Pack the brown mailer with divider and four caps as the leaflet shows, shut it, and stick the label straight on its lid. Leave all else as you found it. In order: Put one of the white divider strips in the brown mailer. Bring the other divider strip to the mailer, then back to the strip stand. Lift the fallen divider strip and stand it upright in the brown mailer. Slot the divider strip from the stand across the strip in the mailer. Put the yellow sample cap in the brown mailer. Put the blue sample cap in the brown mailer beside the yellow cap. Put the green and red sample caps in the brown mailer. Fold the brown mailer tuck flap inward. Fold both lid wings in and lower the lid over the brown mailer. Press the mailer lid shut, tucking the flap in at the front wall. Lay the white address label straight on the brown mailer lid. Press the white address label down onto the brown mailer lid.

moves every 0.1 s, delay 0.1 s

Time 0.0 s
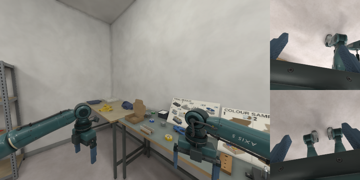C505 R553583326499600500587501451110e595539264 L441584346500600499587500451110e386551300 E529505

hold
R500498500 L500498500
R500493500e500493500 L500493500e500493500
R500486500e500485500 L500486500e500486500
R500479500e500479500 L500479500e500479500
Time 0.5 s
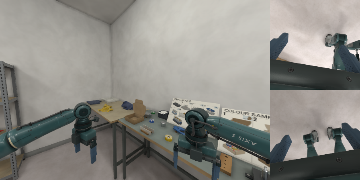C505 R553582326499600500587501451110e595539264 L441583346500600499587500451110e386551300 E529505

R500475500e500477500 L500475500e500475500
R500474500e499476500 L500474500e500474500
R500477500e500478500 L500477500e500477500
R500479500e500479500 L500479500e500479500
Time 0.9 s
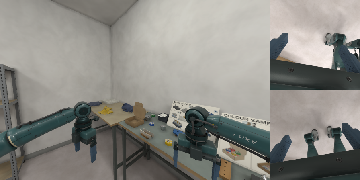C505 R553581326499600501587501451110e595539264 L441582346500600499587500451110e386551301 E529505

R500480500e500479500 L500479500e500480500
R500480500e500480500 L500481500e500481500
R500479500e500479500 L500479500e500479500
R500480500e500480500 L500479500e500479500
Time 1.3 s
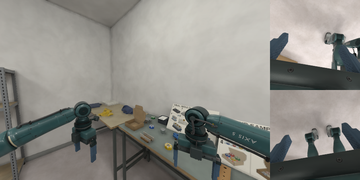C505 R553581326499600500587501451110e595540264 L441582346500600499587500451110e386551301 E529505

R500480500e500480500 L500480500e500480500
R500480500e500480500 L500481500e500480500
R500480500e500479500 L500480500e500480500
R500483500e501481500 L500482500e500482500
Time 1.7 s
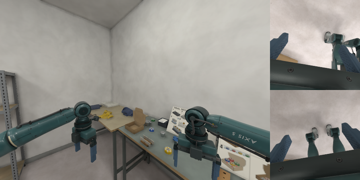C505 R553581326499600500587501451110e595540264 L441582346500600499587500451110e386551300 E529505

R500488500e501486500 L500488500e500488500
Re500493501
hold
hold
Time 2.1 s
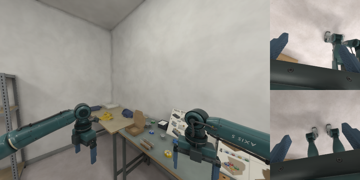C505 R553583326499600500587501451110e595540264 L441584346500600499587500451110e386552301 E529505

hold
hold
E498503
E485521
E463551
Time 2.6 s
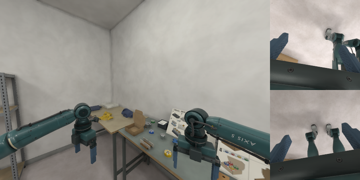C506 R552583326499600500588501452110e595539265 L440584345500600499587500451110e385551300 E529506

E439585
E420610
E414619
E422609
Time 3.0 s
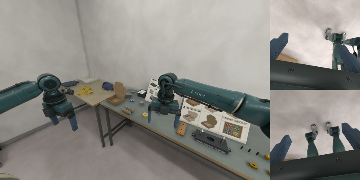C526 R525574338499600500597501476110e582531290 L412575328500600499597500475110e370543270 E514526

E442581
hold
hold
hold
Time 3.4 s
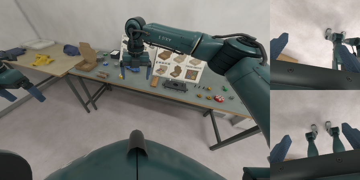C544 R498567345499600500600501499110e565524311 L390568309500600499600500499110e364536243 E501545

hold
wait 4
R499500499500501501500
R496500497499503504500
R493500496497505506500e505500499
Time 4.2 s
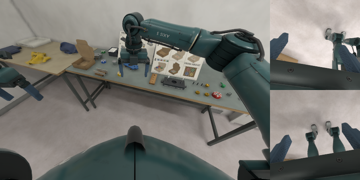C546 R496567346499600500600501500110e564524313 L389568307500600499600500500110e363535241 E500546

R491500494496506509500e507498499
R487499492495509511500e510499498
R484497489493511514500e512500498
R482494488490514516500e512498498
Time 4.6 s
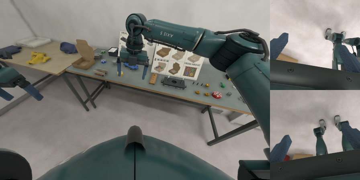C546 R493567344488599496599511493110e567523313 L389568307500600499600500500110e364535241 E500546

R480490487488517518500e515499497
R478486486485519519500e516498496
R477481486482522521500e517499496
R477475488479525522500e519499495
